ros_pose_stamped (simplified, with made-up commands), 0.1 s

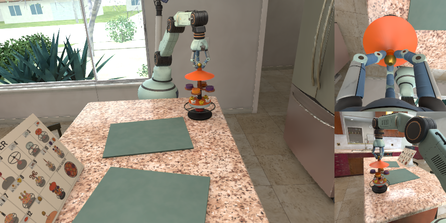R 216 -559 1225, 0 0 -100, -92 39 0, 22, tips 0 -19 146, 16 9 145, -17 10 146. Base. Camera 85 -1934 1590, -4 91 -42, 100 2 -6
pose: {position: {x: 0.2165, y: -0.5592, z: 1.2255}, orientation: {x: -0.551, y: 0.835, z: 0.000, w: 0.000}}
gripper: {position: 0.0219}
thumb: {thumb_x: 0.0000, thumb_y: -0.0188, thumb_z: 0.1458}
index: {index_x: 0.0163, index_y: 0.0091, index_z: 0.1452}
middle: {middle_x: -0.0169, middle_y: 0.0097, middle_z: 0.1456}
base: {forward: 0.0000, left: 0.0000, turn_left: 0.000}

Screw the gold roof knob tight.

pose: {position: {x: 0.2165, y: -0.5592, z: 1.2255}, orientation: {x: -0.349, y: 0.937, z: 0.000, w: 0.000}}
gripper: {position: 0.0070}
thumb: {thumb_x: 0.0000, thumb_y: -0.0099, thumb_z: 0.1420}
index: {index_x: 0.0065, index_y: 0.0055, index_z: 0.1410}
middle: {middle_x: -0.0066, middle_y: 0.0034, middle_z: 0.1406}
